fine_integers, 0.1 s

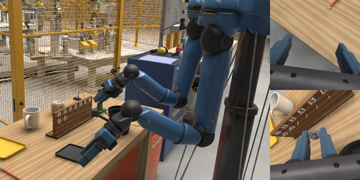R 536 -88 165, 68 -16 -72, -59 -70 -40, 24. L 500 394 123, 65 28 -71, 15 -96 -24, 94. Base. Camera 321 1268 635, 3 -96 -29, -100 -5 8
53554,-8776,16540,-25448,11365,-11102,2426,50015,39350,12340,-26712,-788,-10269,9400,0,0,0

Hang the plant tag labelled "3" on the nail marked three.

57372,-6137,14360,-25477,10845,-12379,1945,50039,39351,12315,-26716,-786,-10275,9400,-3,6,1
